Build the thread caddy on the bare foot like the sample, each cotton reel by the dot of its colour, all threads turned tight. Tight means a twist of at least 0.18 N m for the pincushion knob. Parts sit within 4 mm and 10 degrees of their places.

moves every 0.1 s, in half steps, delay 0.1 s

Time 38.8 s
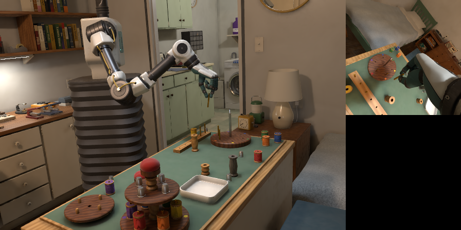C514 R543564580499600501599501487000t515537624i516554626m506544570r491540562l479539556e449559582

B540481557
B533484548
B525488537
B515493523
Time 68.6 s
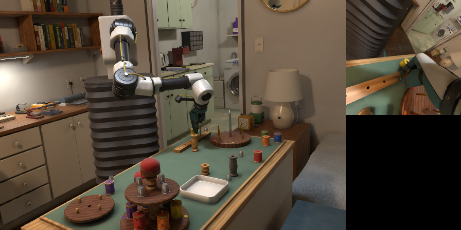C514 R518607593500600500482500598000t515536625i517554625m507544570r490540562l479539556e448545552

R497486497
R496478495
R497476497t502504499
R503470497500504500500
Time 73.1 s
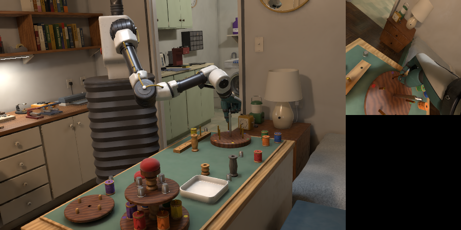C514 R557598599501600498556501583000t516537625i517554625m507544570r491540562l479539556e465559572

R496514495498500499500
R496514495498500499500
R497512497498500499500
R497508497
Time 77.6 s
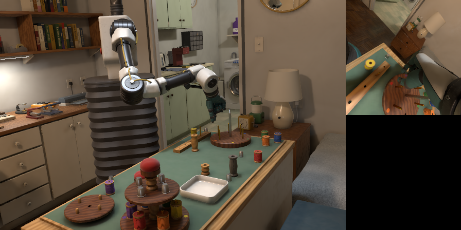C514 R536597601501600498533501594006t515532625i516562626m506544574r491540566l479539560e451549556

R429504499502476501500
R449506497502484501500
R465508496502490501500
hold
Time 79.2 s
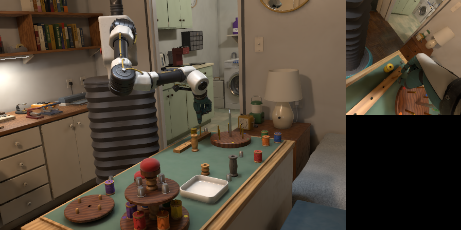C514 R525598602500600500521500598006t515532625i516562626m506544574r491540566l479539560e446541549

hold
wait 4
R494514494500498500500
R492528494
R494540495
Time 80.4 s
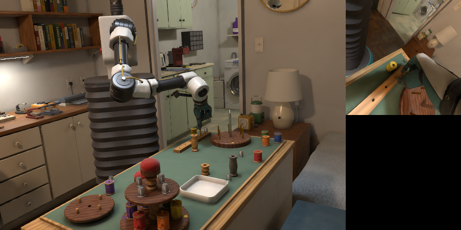C514 R525606603500600500520500598006t515532625i516562626m506544574r491540566l479539560e445550556

hold
hold
Rt500506500i501494500
hold
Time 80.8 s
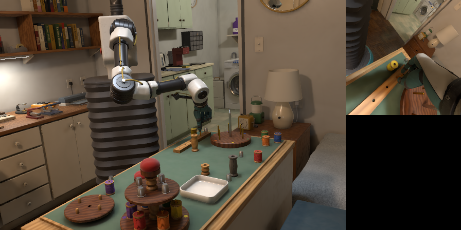C514 R524607603500600500520500598005t515533625i516561626m506544574r491540566l479539560e444551556

Ri500494500
Rt499506500i500494500
Ri500494500
Rt500502499i501496499
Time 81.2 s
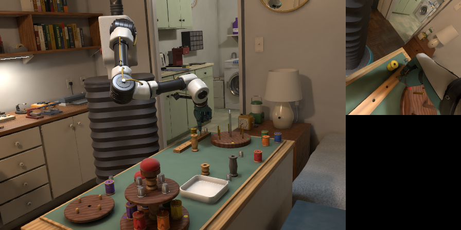C514 R524607603500600500520500598000t515538625i516556627m506544574r491540566l479539560e444551556

Rt501503498i501495498m500500498r499500498l500500498
Ri501496498m500500497
Rt501505498r500500497l500500497
Rt501504499i500497499m501500498
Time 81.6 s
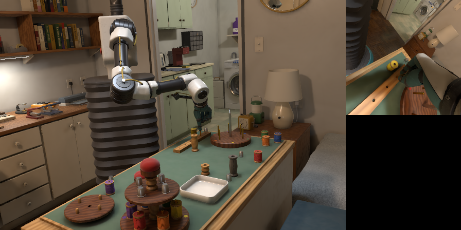C514 R524607602500600500520500598000t515538624i516555626m506544571r490540564l478539558e444551556

hold
hold
R496494495
R496484495
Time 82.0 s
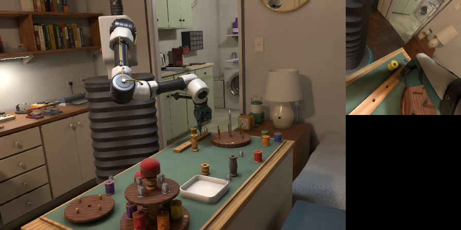C514 R524607603500600500520500598000t515538624i516555626m507544571r490540563l478539557e444550556

R496476495
R498474492
R500470479500504500500
R505470463501508502500
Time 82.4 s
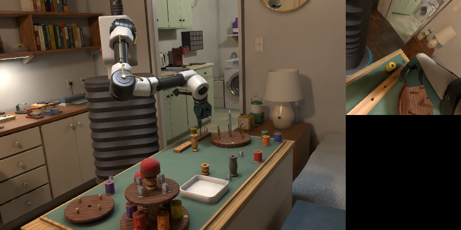C514 R525601602500600499521500598000t515538624i516555626m507544571r490540563l478539557e446545551

R512474438502514501500
R520482414502518499500
R525490396500524500500
R530494393500526500500
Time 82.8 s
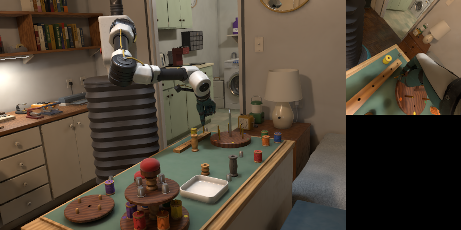C514 R529597588500600500532500595000t515538624i516555626m507544571r490540563l478539557e450526540

R539496396500530500500
R545496402500534500500
R552496425500536500500
R556496451500536500500
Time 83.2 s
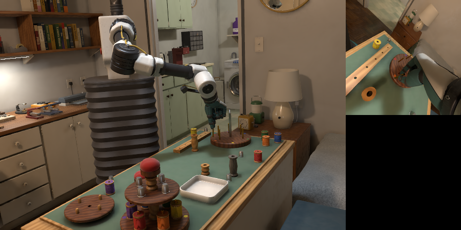C514 R539596570499600500552501585000t515538624i516555626m507544570r490540563l478539557e453522539

R559498482500534500500
R561498500500532500500
R554500511499528498500
R543502512499524498500
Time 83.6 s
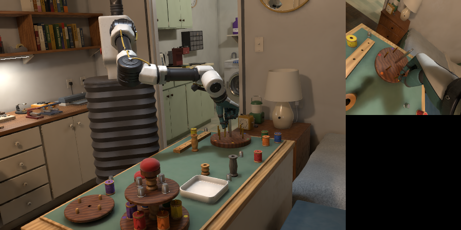C514 R551596569499600501569500572000t515538624i516555626m507544570r490540563l478539557e456536546

R530506508499518498500
R518508503500510500500
R506508500
R499506498500502500500
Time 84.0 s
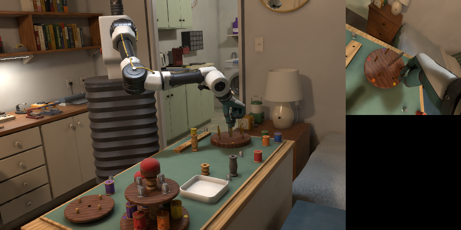C514 R556596570499600500575500566000t515538624i516555626m507544570r490540563l478539557e459542551

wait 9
R496502495
hold
hold
hold
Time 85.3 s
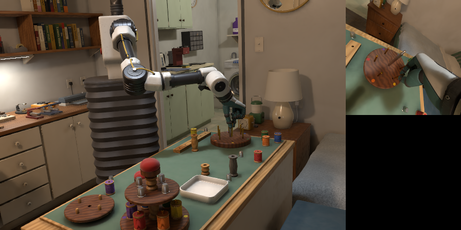C514 R556597570499600500576500565000t515538624i516555626m507544570r490540563l478539557e459542551

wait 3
R495504497
R494508495501500498500
R493512496
R494514495503500495500
R495514497
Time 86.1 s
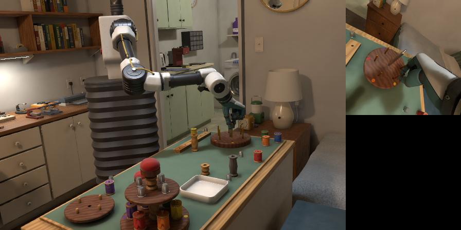C514 R556598570501600501576499565000t515538624i516555626m507544570r490540563l478539557e458542551

R494514495503500495500
R493514498
R493514496503498497500
R495512497
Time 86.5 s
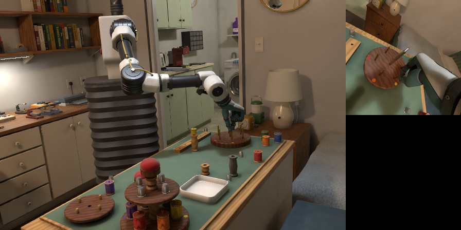C514 R555600570503600502575496565000t515538624i516555626m507544570r490540563l478539557e457542551

hold
R499506496
R501506496
hold
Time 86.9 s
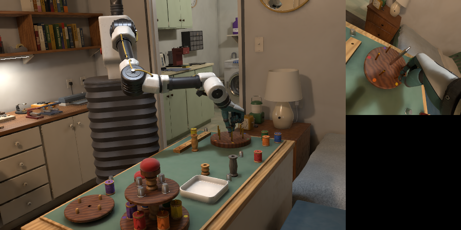C514 R556601570504600503575495566000t515538624i516555626m507544570r490540563l478539557e457543552

R499506496
R497508497
R497510497
R497510497
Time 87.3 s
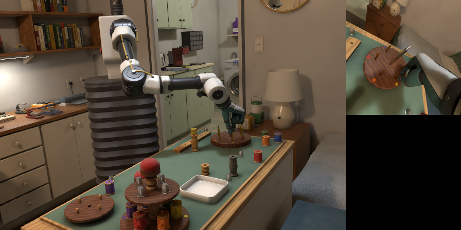C514 R556602570504600503575495566000t515538624i516555626m507544570r490540563l478539557e457544552

R497510497
R495512497
R495512497499500498500
R497510497
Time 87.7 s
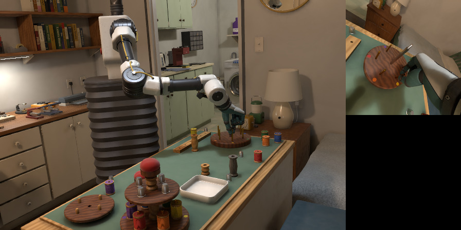C514 R556604570504600503575495566000t515538624i516555626m507544570r490540563l478539557e457545553

R497510497
R497508497
hold
hold
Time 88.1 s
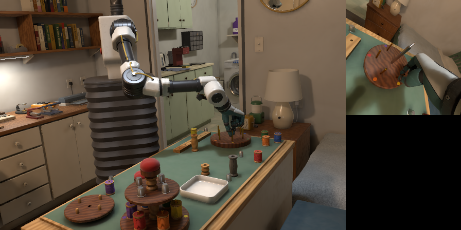C514 R556605570504600502575495566000t515538624i516555626m507544570r490540563l478539557e457546554

Rt501503499i500497499m500500499r500501499
Rt500501500i500499500r500500499
Rt500499500i500501500m500500501r500499500
Rt500497500i500503500m500500501r500499501
Rt500495500i499505500
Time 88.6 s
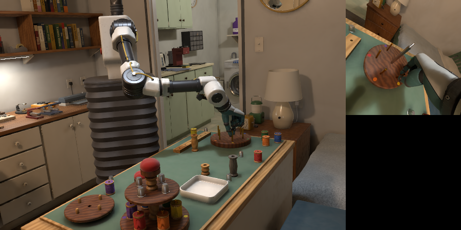C514 R556605570504600502575495566000t515537625i516556626m507544570r490540562l478539556e457546554

Rt500494500i499507500m500500502r500500502l500500501
Rt500496500i499505500l500500502
Ri500502500r500500502
Rm499500502l501500502
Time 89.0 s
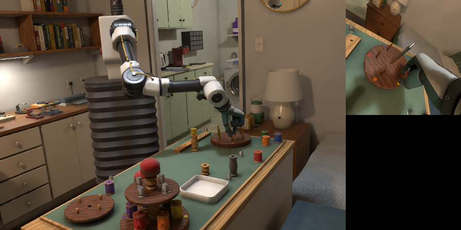C514 R556605570504600502575495566006t515531625i515562626m507544573r491540564l478539558e457546554

Rr500501501
Ri500500499
hold
hold
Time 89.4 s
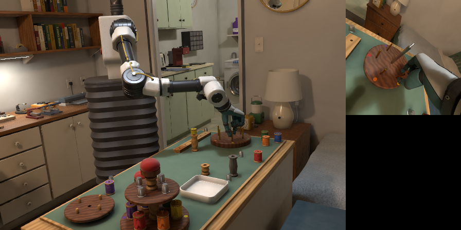C514 R556605570504600502575495566006t515531624i516561625m506544574r491540565l479539559e457546554

hold
hold
R497492497
R497480497
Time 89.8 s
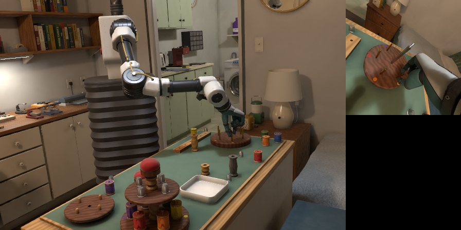C514 R556605570504600502575495566006t515531624i516561625m506544574r491540566l479539559e457545553

R497464497
R496456495
R496458495
R496468495
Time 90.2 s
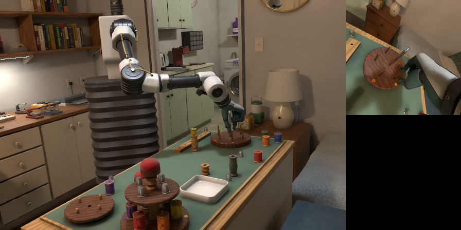C514 R556598570504600502575495566006t515531624i516561625m506544574r491540566l479539559e456539549

R495484497
hold
hold
hold
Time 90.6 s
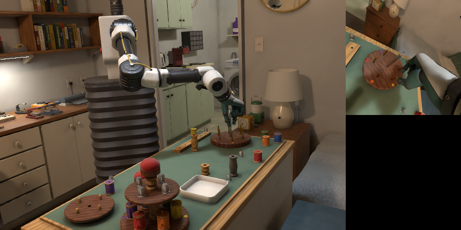C514 R556594570504600502575495566006t515531624i516561625m506544574r491540566l479539559e456537547

Rt500499500i500503501
Rt499490502i500514503m500500511
Rt499475502i502528503m499510532
Rt500463499i505536499m498539547
Rt501466497i507530497m498561539
Ri506518496m501545520
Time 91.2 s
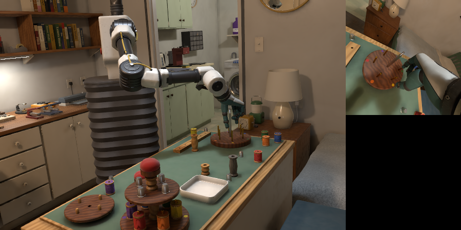C514 R556594570504600502575495566060t515503626i519593627m504564616r491540566l479539559e456537547

Rt500490498i504508498m502527503
Rm502511499
hold
R497500490501502502500t500511501i500486501m500489499
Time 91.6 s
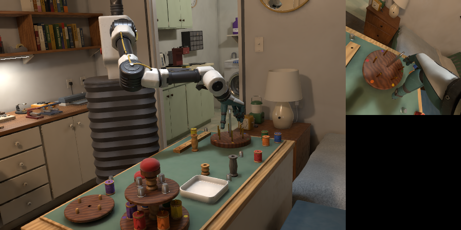C514 R556594570504600502575495566096t515488623i524606624m506604626r491540566l479539559e456537547

R501496483501506502500i500488501m500488500
R507494467500514500500t500515501i500487500m500488500
R512500450500522500500t500512500i500490500m500488500
R517508432501530502500t500513500i500488500m500488500
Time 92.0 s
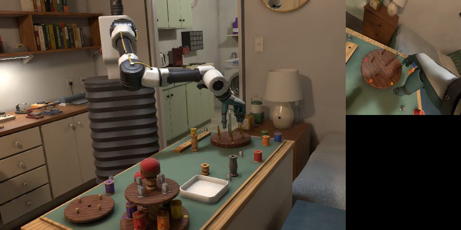C514 R557593566504600502579496561075t515501624i524591625m506593625r491540566l479539559e457536546

R522512422501536502500t500513500i500488500m500488500
R524516415499540502500t500512500i500489500m500488500
R524516413499542502500t500501500i500499500m500499500
R524518413499542502500t500502500i500499500m500499500r499500499l500500499
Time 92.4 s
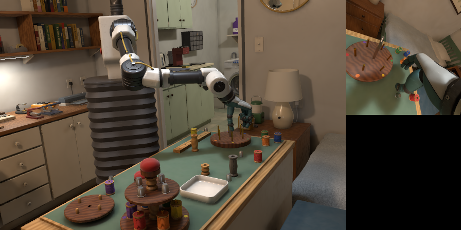C514 R562595552502600501592497540046t515516624i524577626m506577625r491540566l479539559e460538549

R526516413499540502500t500503500i500496500m500497500r499500501l500500501
R526516415499540502500t500504500i500495500
R525516417499538502500t500504500r500500501l500500501
R521516427498534501500t500504500i500498500r500500499l500500499
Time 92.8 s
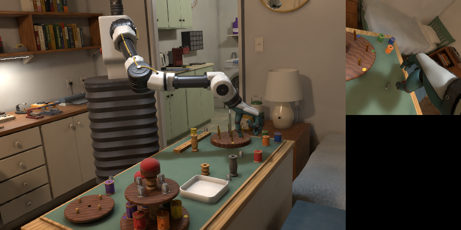C514 R567598536501600501599499513041t515518625i524574626m506574625r490540566l479539560e467541553

R517516438498528501500t500500499i500499500r501500500l500500499
R513516452500522500500t500501500
R508516466500514500500
R504514480500508500500
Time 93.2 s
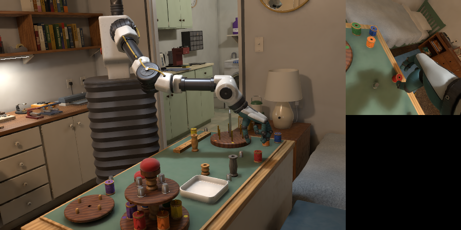C514 R570600525500600501600500495038t515520624i524573626m506574625r491540566l479539559e475541557

Rr499500500
hold
hold
hold
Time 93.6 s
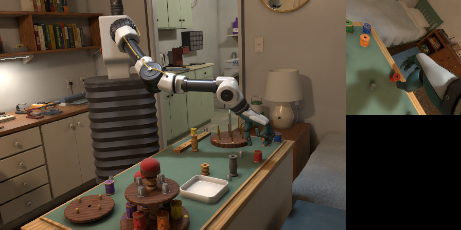C514 R571601524500600500600500493038t515521625i524573626m506574625r490540566l479539559e476542558

hold
hold
hold
hold
hold
R501504498
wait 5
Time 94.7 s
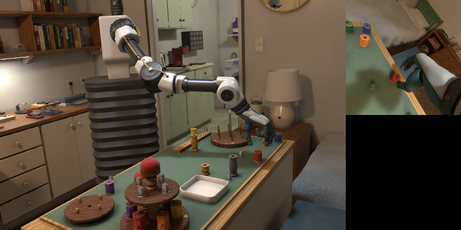C514 R571601524500600500600500493038t515521625i524573626m506574625r490540566l479539559e476542558

hold
R497520497
R495538497
R494548500
R495546497498500501500t500505500i500494500m500495500
R499538496
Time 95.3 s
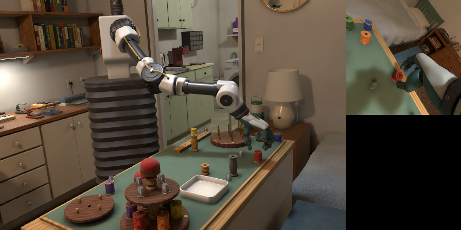C514 R570607524500600500600500493037t515521625i524573626m506574625r490540566l479539559e478543561

R499530496t500505500i500494500m500495500
R501518496t500505500i500494500m500495500
Rt500504500i500494500m500495500
Rt500505500i500494500m500495500
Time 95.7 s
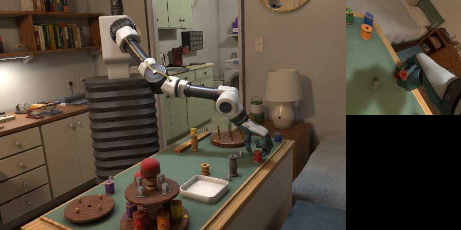C514 R571612524500600499600500493024t515527625i524565626m506567625r490540566l479539559e480544563

Rt500502499i500498499m500499499
Rt500507498i499498499m500498499r500500499
Rt501512497i499496498m500496498r500500497l501500497
R499504496t501513497i499495498
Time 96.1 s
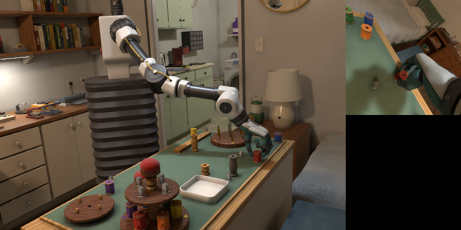C514 R570612524500600499600500493022t515527624i524563626m506566625r490540566l479539559e480544563

Ri499494498m500494498r500500497
Rr500500497l501500498
R499498496l501500498
R499488496r500500497l500500498
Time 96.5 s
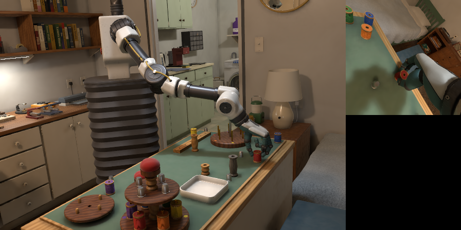C514 R570612524500600499600500493021t515528624i524563625m506566625r490540562l479539556e480544563

R496480499502504499500
R492476507502508499500r500501497l500500498
R481474520500514500500
R470470538500522500500
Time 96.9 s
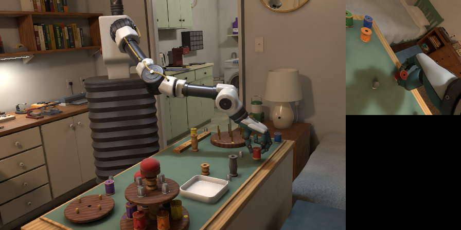C514 R570607525500600500599500489021t515528624i524563625m506566625r490540559l479539553e473545559

R459468552500530500500r500501498l500501498
R452464563502536499500
R450462570502540499500
R451462572502540499500r500501499l500501499
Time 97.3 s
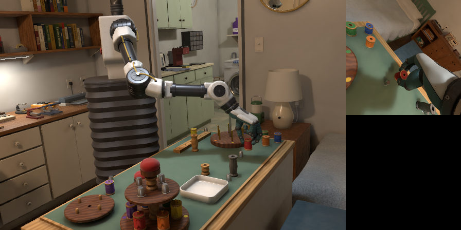C514 R562600536500600499595500470021t515528624i524563625m506566625r490541557l478540551e456545553

R453466571502542501500
R457470570502540501500
R460474573502542501500
R464476574500540500500
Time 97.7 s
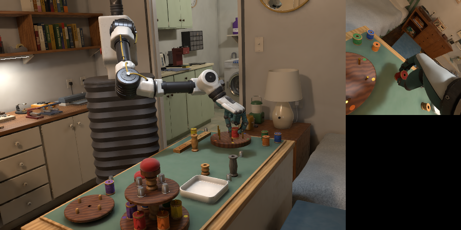C514 R553593551500600500584500445020t515529624i523563625m506566625r490542556l478541551e449548554

R469480576500542500500
R474486579502540501500
R479490582502540501500
R482492585502540501500
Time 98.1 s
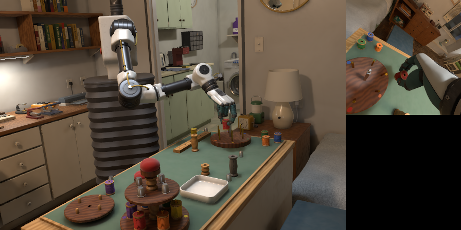C514 R548589566500600500566500425020t515529624i523562625m506566625r490542556l478541551e452563573

R486496584502540501500
R489498579502538501500
R490500570501532502500
R490500557501526502500
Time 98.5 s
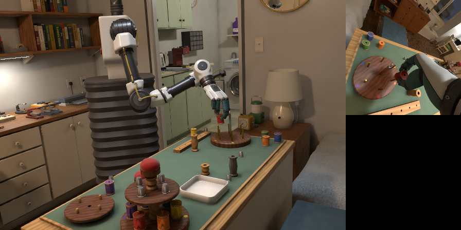C514 R545588582500600500544500410020t515529624i523562625m506566625r490542556l478541551e459573600

R491504540500520500500
R493510525500514500500
R495510512500508500500
hold
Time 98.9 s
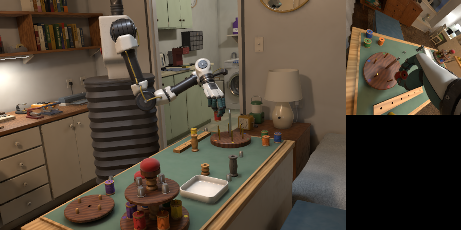C514 R544588591500600500532500405020t515529624i523562625m506566625r490542556l478541551e461574611

R499504496
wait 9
R498502494t500511497i500496499r499501499l500501500
hold
hold
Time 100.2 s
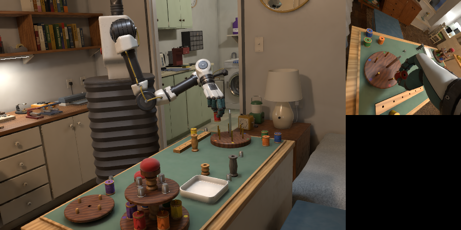C514 R544589591500600500532500405020t515529624i524563625m506566625r490542556l478542551e461574611

hold
R501518502498502501500
R504530507499502502500
R505536509499502502500
